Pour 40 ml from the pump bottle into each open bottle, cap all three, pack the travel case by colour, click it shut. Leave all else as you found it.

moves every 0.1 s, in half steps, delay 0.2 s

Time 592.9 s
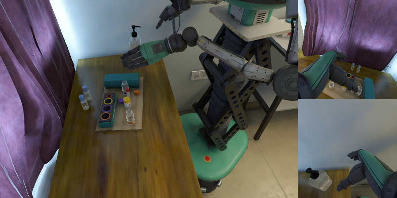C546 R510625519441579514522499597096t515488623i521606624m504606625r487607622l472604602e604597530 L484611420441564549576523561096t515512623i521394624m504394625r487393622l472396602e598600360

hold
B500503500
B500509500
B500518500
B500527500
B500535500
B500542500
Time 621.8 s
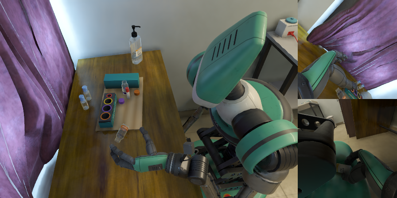C546 R558806393573565481474500403031t515524624i523569625m506570625r490540566l479539560e574714453 L480633338442500581581499558091t515506624i521400625m504400625r488399622l472400605e565710305

Rt500499500i500496500m500501500
Rt500499500m500501500
Rt500502499i500501500m500499499
Rt501510498i500499500m500496499r500500499l500500499
Rt501514497i500497499m500494498r500500497l500500497
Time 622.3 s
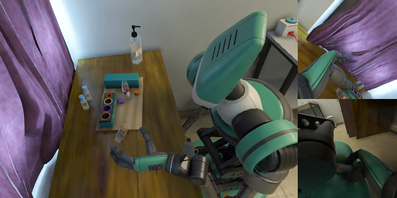C546 R558806393573565481474500403028t515524625i524565625m506569625r490540566l479539560e574714453 L480633338442500581581499558091t515506624i521400625m504400625r488399622l472400605e565710305

Rt501510498m500495499
Rt500509498i499495499m500494499r500500497l501500497
Rt500510498m500493498r500500497l501501497
Rr500500497
Rr500500497l500500498
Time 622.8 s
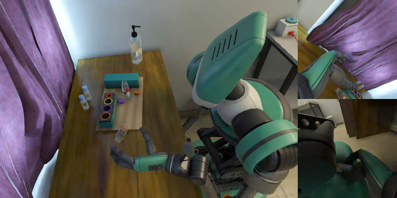C546 R558806393573565481474500403025t515527624i524566625m507568626r490540562l479539556e574714453 L480633338442500581581499558091t515506624i521400625m504400625r488399622l472400605e565710305

Rr500500497l500500498
Rt501511497l500500498
Rt501512497r500501497l500501498
hold
Ri499495498l500501499
Rt501512497r499501499l500501499
Rm499493498
Rt501513497r499501499
Rr500502499
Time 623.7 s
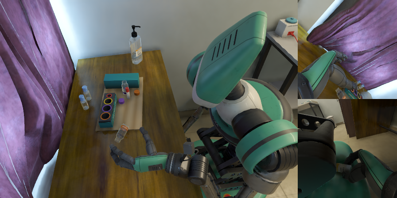C546 R558806393573565481474500403025t515527624i523566625m507568625r490541557l479541552e574714453 L480633338442500581581499558091t515506624i521400625m504400625r488399622l472400605e565710305

Ri500494499
Rt501513496m500492497
R498494499
R494486500
R491480502
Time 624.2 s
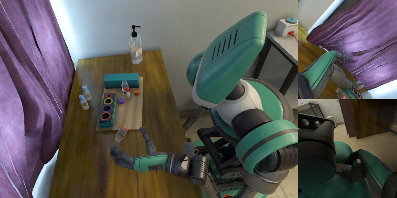C546 R558805393573565481474500403024t515527624i524565625m506568625r490543556l478542551e574714453 L480633338442500581581499558091t515506624i521400625m504400625r488399622l472400605e565710305

R491478504
R495484503
R498494501
hold
hold
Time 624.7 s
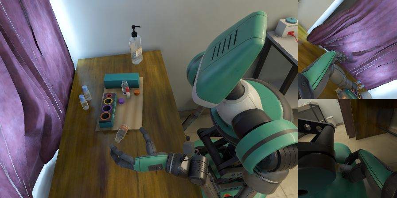C546 R556801394573565481475500403024t515527624i524565625m506567625r490543556l478542551e575713456 L480633338442500581581499558091t515506624i521400625m504400625r488399622l472400605e565710305

R498498501
R485490510
R469482521
R462478525
R463478529
R467482536
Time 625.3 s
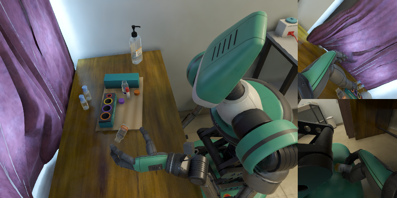C546 R552799397573565481474500403024t515527624i524565625m506567625r490543556l478542551e573713458 L480633338442500581581499558091t515506624i521400625m504400625r488399622l472400605e565710305

R473486544
R479488554
R486490565
R491492568
R497492570
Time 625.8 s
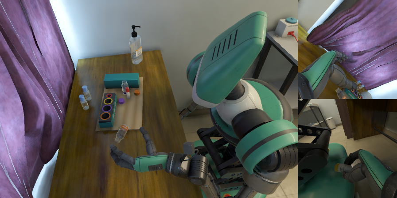C546 R544794409573565481474500403024t515527624i524565625m506567625r490543556l478542551e571711465 L479633338442500581581499558091t515506624i521400625m504400625r488399622l472400605e565710305

R510488569
R523484567
R537482562
R548480559
R553480556501502498500
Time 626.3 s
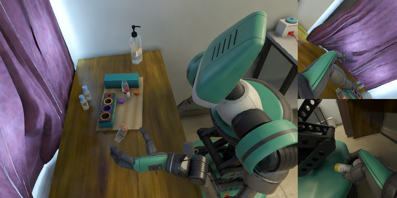C546 R545791426573566481475500403024t515527624i524565625m506567625r490543556l478542551e573707472 L479633338442500581581499558091t515506624i521400625m504400625r488399622l472400605e565710305

R553480556
R553478556
R553478556
R553480554
R551480554
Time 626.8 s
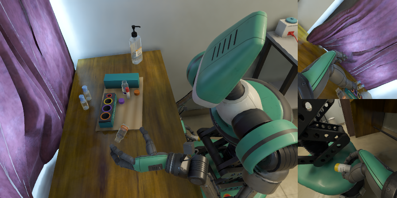C546 R561785443573566481474500403024t515527624i524565625m506567625r490543556l478542551e586695482 L480633338442500581581499558091t515506624i521400625m504400625r488399622l472400605e565710305

R542482545
R532488534
R518494517
hold
R500498500
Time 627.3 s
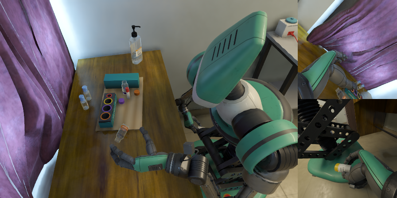C546 R572781455573565481474500403024t515527624i524565625m506567625r490543556l478542551e592687486 L480633338442500581581499558091t515506624i521400625m504400625r488399622l472400605e565710305

hold
Rt500513497i499494498 L500498500
R498494499e503496497 L502490501e503492505
R496482499499500502500e503488497 L504476501499500502500e506480510
R496470499e505476497 L506464502e513464514
R500462500e504466499 L504456501e517454513
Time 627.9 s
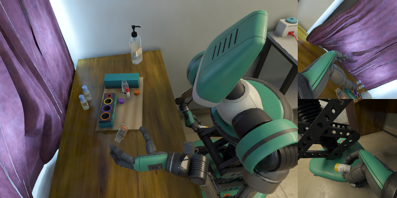C546 R572780455573565481474500403024t515527624i524565625m506567625r490543556l478542551e592687486 L480631338442500581581499558091t515506624i521400625m504400625r488399622l472400605e565709305

R500454500499500502500e506460502 L504448501e515446513
R498448499e510456503 L502446501500500500500e511444511
R500450500e508458502 L500452500500500500500e514446510
R500456500e504462499 L500458500e518448509
R500458500e504464499 L500460500e520450510
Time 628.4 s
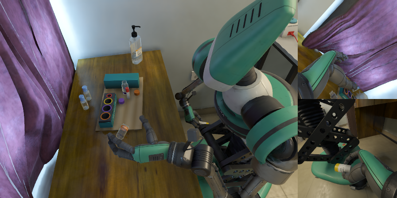C546 R571767455572567480474499403024t515527624i524565625m506567625r490543556l478542551e594677486 L481617339442499581581500558091t515506624i521400625m504400625r488399622l472400605e567696308

R500460500e502466499 L500462500e520452510
R500460500e502464499 L500462500e518452509
R502460501t502514497e502464499 L500460500e516450509
R500458500e504462499 L501458498e514450508
R500460500e502464499 L501462498e517452507
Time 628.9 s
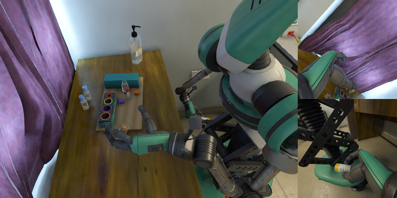C546 R571756455572566480474499403024t515527624i524565625m506567625r490543556l478542551e595667486 L481606339442499581581500558091t515506624i521400625m504400625r488399622l472400605e572682311

R502462501e502464499 L498464499e517454507
R502460501e502462499 L498462499e512452508
R502460501e502464499 L498462499e512452508
R502460501501498498500e502464499 L500464500e512454508
R502460499e502464499 L500464500e510454507
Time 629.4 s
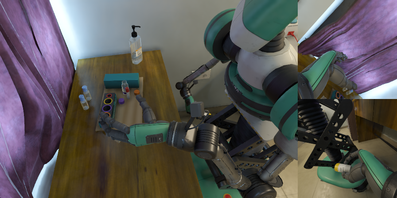C546 R571745455572567480474499403024t515527625i524565625m506567625r490543556l478542551e596657485 L480595338442500581581500558091t515506624i521400625m504400625r488399622l472400605e576669313

R502460501e502464499 L498464499501500498500e510454507
R502464501e501464496 L498468499e512454508
R502472501e498468493 L498476499e518458509
R502482501501500498500e497480495 L498486499e514472508
R502492501 L498498499e505490505
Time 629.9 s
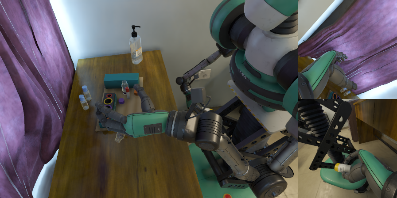C546 R572735455573566481475500403024t515527625i524565625m506567625r490543556l478542551e597647485 L480586338442500581581500558091t515506624i521400625m504400625r488399622l472400605e579656315

L496502499501500498500
hold
hold
R500498500
R500492500 L505498497
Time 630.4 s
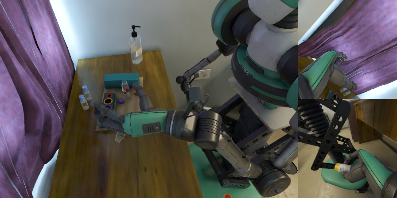C546 R572733455573565481475500403024t515527625i524565625m506567625r490543556l478542551e596644484 L479586338442500581581499558091t515506624i521400625m504400625r488399622l472400605e581653316

R499470502501502502500 L508506492498498499500e517500478
R498442506500506506500 L514516487497496497500e531500463
R499418510500506508500 L522524481495494496500e537504471
R499406510500506508500 L525528478495494496500
R499400512500508508500 L523532475495494495500
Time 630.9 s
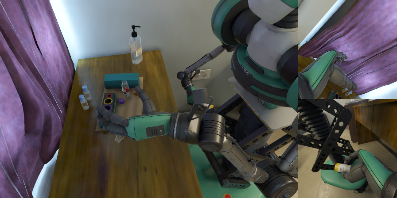C546 R572725456571568479472500404024t515527625i524565625m506567625r490543556l478542551e601640487 L481588336440502580580499560091t515506624i521400625m504400625r488399622l472400605e584653312

R497398512500508508500 L523532475493494494500
R491398510500508508500 L525532476493494494500
R483400510497508510500 L525530476495494496500
R473402509499508510500 L523532475495494496500
R463406506499508510500e525494484 L523532475493494494500
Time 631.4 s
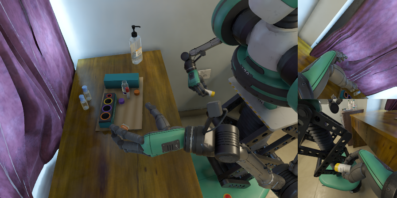C546 R570698459562574476466498406024t515527625i524565625m506567625r490543556l478542551e616625493 L488597329436510576576498565091t515506624i521400625m504400625r488399622l472400605e596655309

R455410504499508510500e519512478 L525532476493494494500
R451412503499508510500e503510490 L525532478495494495500
R447414504501506511500 L523532475495494495500
R442416500501508513500 L523532475493494496500
R437422495501510513500 L523532475493494496500
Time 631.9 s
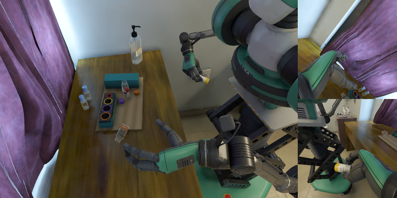C546 R559673460552581472460494408024t515527625i524565625m506567625r490543556l478542551e621622490 L495607322432516571572498569091t515506624i521400625m504400625r488399622l472400605e608656309

R431430487503512511500 L525532476495494495500
R423442479505514512500 L525532478495494495500
R419454471505516512500 L523532477495494496500
R416464466505516512500e445508526 L523532475493494496500
R414472459506518510500 L523532475495494495500
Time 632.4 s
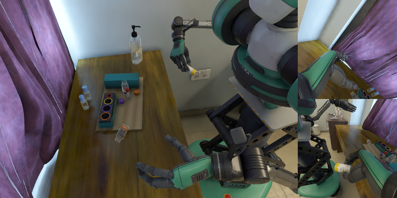C546 R539655456539587470452492413024t515527625i524565625m506567625r490543556l478542551e613625494 L501616316429523566568499574091t515506624i521400625m504400625r488399622l472400605e620656310

R412478457506518510500 L523530477495494495500
R412478459507518512500 L520526481495496495500
R414478459507520512500 L514520485497496497500
R414480457505524512500e436484522 L511514489496496499500
R414484457504532509500 L506508493498498499500
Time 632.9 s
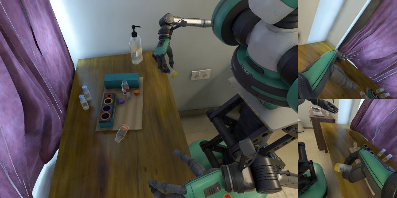C546 R516648445526592471440492421024t515527625i524565625m506567625r490543556l478542551e596626502 L507624309427530561564500577091t515506624i521400625m504400625r488399622l472400605e630654311

R415488456504544509500
R420494453500560508500
R430500452496574505500
R444506455493578504500
R454508458491580504500
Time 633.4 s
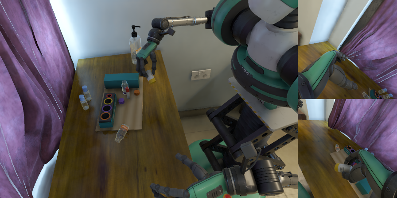C546 R493645433507594466414489451024t515527625i524565625m506567625r490543556l478542551e580621506 L508626308426531560563501578091t515506624i521400625m504400625r488399622l472400605e633653312

R457510459489580503500e447536475
R459510460489580503500e436560453
R465514463486580504500e441584430
R474518466483578508500e457596409
R490528470478574511500e484594402
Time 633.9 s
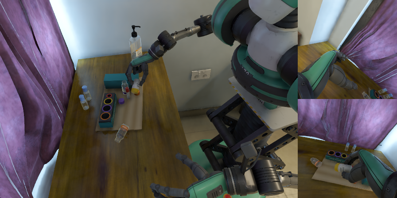C546 R479647421478590462404486523024t515527625i524565625m506567625r490543556l478542551e567627502 L508626308426531560563501578091t515506624i521400625m504400625r488399622l472400605e633653312

R501532475473572515500e510582405
R511542482469570521500e532568414
R518550488469568522500e545556419
R521558491471562523500e546544426
R517560490474552520500e539534436
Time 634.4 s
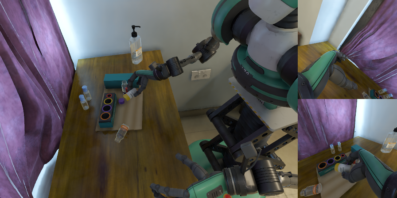C546 R477657416439573470448492585024t515527625i524565625m506567625r490543556l478542551e568652473 L508626308426531560563501578091t515506624i521400625m504400625r488399622l472400605e633653312

R510556494484532512500e526518459
R502550499495514505500e517506484
R502546501498504501500e511502497
R502538501e508500502
R500520500
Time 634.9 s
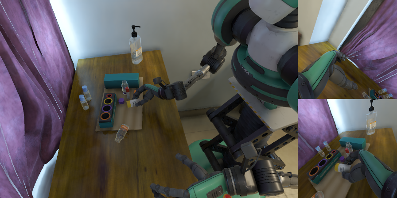C546 R479671415425563479473499596024t515527625i524565625m506567625r490543556l478542551e574657464 L508626308426531560563501578091t515506624i521400625m504400625r488399622l472400605e633653312

hold
hold
hold
R497510495
R496518491
R498518493
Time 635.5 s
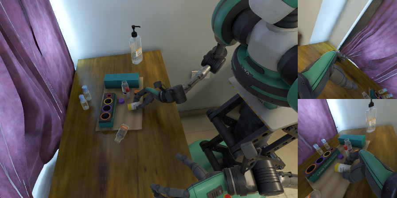C546 R479674415425563479473500596024t515527625i524565625m506567625r490543556l478542551e575657465 L508626308426531560563501578091t515506624i521400625m504400625r488399622l472400605e633653312

R499514498
hold
Rt500513497i498494498m500492497
hold
hold
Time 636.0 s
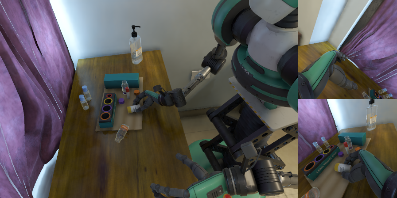C546 R478678414425562479473500596024t516527625i524565625m506567625r490543556l478542551e575657463 L508626308426531560563501578091t515506624i521400625m504400625r488399622l472400605e633653312

R500500500t500507499i500497500m500496499
R500498500t501500500i501500500m500500501
Rt500499500i501501500m500501500
Rt500499500i500502500m500502500
Rt500498500i500502500m500502500
R500498500t500498500i500503500m500503500
Rt500491499i500509500m500508500r500498504l500500502
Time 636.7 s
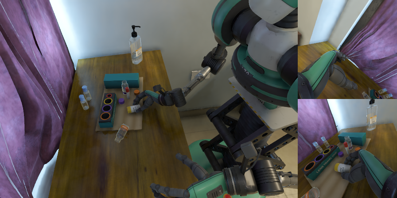C546 R478678414425563479473500596028t516525625i524566625m506569625r490543556l478542551e575657463 L508626308426531560563501578091t515506624i521400625m504400625r488399622l472400605e633653312

R500496500t500487500i500514501m500513500l500499503
R504480501t499487500i500514501m500512500r500498507l501498506
R506460500502500499500i500509500
R498448485516494488500l500500503e469502485
R488448468530486473500r500500502l500500502e439504464
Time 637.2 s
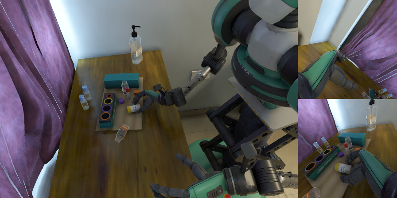C546 R479676414425563479473500596053t515513625i524581626m506581625r490541560l478540554e575657463 L508626308426531560563501578091t515506624i521400625m504400625r488399622l472400605e633653312

R476464452541482464500r500500502l500500502e420500443
R469484441547478457500r500500502e420496422
R465492438550478456500e420488415
R468494437550476456500
R467494439546474453500
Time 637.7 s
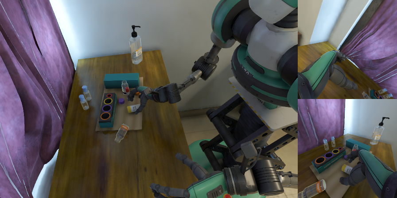C546 R475667405446584492459482589061t515509625i524584625m506584625r490541565l479540559e560657451 L508626308426531560563501578091t515506624i521400625m504400625r488399622l472400605e633653312

R465496440541474449500
R465498440538474446500
R465498440534474445500
R465500440532474445500
R466502443530474446500e438410423
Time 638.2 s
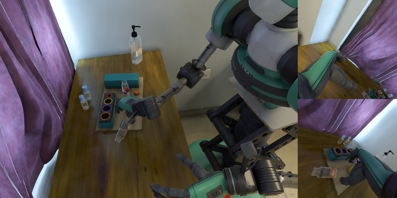C546 R467667389488597523429475566061t515509625i524584625m506584625r490541565l479540559e539647429 L508626308426531560563501578091t515506624i521400625m504400625r488399622l472400605e633653312

R474502453525478455500e447406437
R479500469517484467500e464420449
R490500485509492484500e486454469
Re494488490
R499500502498500499500
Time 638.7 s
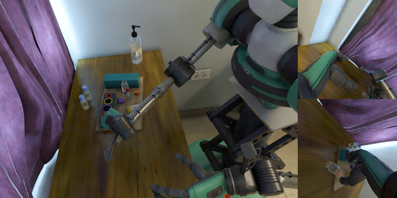C546 R461667376522585548411498545061t515509625i524584625m506584625r490541565l479540559e525624409 L508626308426531560563501578091t515506624i521400625m504400625r488399622l472400605e633653312

hold
R500504500t500502500i500497500m500497500
R502520501i500498500m500499500
R504536501t501507499i500496500m500496499r500500499l500500499e501506504
R505546504t500502500i500499500m500499500r500500501l500499501e499504510
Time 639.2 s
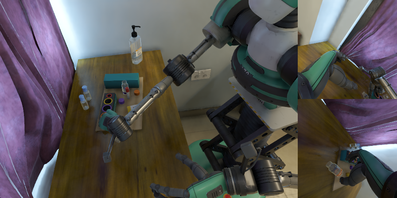C546 R461667376524584549410500544060t515509625i524584625m506584625r490541565l479540559e525623408 L508626308426531560563501578091t515506624i521400625m504400625r488399622l472400605e633653312

R504548509t500504500i500497500m500497500r500499500l500499500e499506510
R504542509t500499500i500501500m500501500r500500501l501500501e500504508
R504534507t500499500i500501500e498502506
R501518502i500501500m500501500
hold
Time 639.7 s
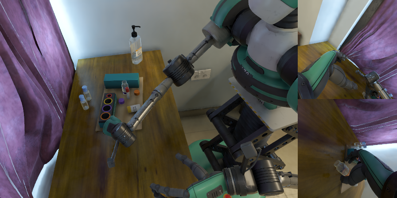C546 R462679377524584549410500544052t515514624i524581625m506581625r490540566l479539559e524624409 L508626308426531560563501578091t515506624i521400625m504400625r488399622l472400605e633653312

hold
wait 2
Rt500503500i500497500m500498500
Rt500505500i500495500m500495500
Ri500495500
Rt500504500i500495500m500495500
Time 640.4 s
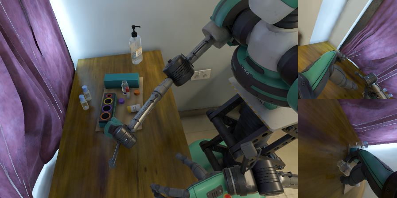C546 R462681377524584549410500544053t515513625i524581625m506581625r490541566l479539560e524624409 L508626308426531560563501578091t515506624i521400625m504400625r488399622l472400605e633653312

Rt500504500i500495500m500495500
Rt500504500i500495500m500495500
Rt500504500i500495500m500495500
Rt500504500i500495500m500495500
Rt500505500i500495500m500495500
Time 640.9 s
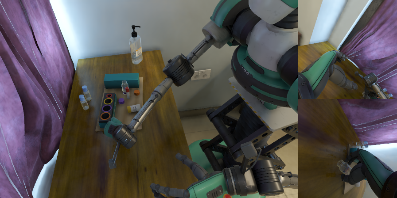C546 R462681377524584549410500544038t515520625i524573625m506573625r490541566l479539560e524624409 L508626308426531560563501578091t515506624i521400625m504400625r488399622l472400605e633653312

Rt500505500i500495500m500495500
Rt500501500i500499500m500499500
Rt500507498i499498499m500498499r500500499l500500499
Rt501513497i499495498m500496498r500500497l500500497
Rt501516496i499493498m500494498
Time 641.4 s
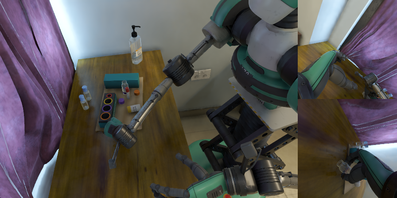C546 R462681377524584549410500544031t515522625i524568626m506568626r490541566l479539560e524624409 L508626308426531560563501578091t515506624i521400625m504400625r488399622l472400605e633653312

Rt501514497r500500497l501500497
Rt501514497i499492499m499493498r500500497l501500498
Rl500500498
Ri499492498r500500497l500500498
hold
